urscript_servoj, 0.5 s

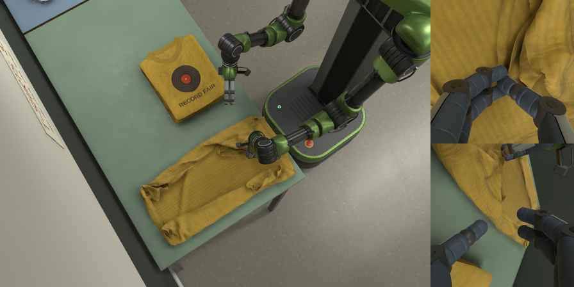R joints 0 3 120 13 -114 -47, 535 -108 951, 49 66 -57, 34 46 82, 34, tips 0 -26 145, 12 25 146, -12 25 146. L joints -5 18 88 43 -110 76, 573 96 847, 16 -9 -98, -49 -87 0, 0, tips 0 3 144, 12 -3 148, -12 0 146. Torso joints 610. Base. Camera 987 468 2715, -16 -25 -96, -82 58 -1
servoj([0.0028, 0.0595, 2.0984, 0.2269, -1.9838, -0.8233]) # right
rq_move(186) # right
set_thumb([0.000, -0.026, 0.145]) # right
set_index([0.012, 0.025, 0.146]) # right
set_middle([-0.012, 0.025, 0.146]) # right
servoj([-0.0887, 0.3193, 1.5379, 0.7538, -1.9226, 1.3261]) # left
rq_move(255) # left
set_thumb([0.000, 0.003, 0.144]) # left
set_index([0.012, -0.003, 0.148]) # left
set_middle([-0.012, 0.000, 0.146]) # left
set_torso([0.610])
set_base([0.000, 0.000, 0.0000])

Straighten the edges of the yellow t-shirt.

set_index([0.012, 0.025, 0.147]) # right
set_middle([-0.012, 0.025, 0.147]) # right
servoj([-0.0747, 0.3095, 1.5867, 0.7706, -1.9275, 1.3374]) # left
set_thumb([0.000, -0.019, 0.131]) # left
set_index([0.012, 0.018, 0.136]) # left
set_middle([-0.012, 0.016, 0.137]) # left
set_base([0.000, 0.000, -0.0001])
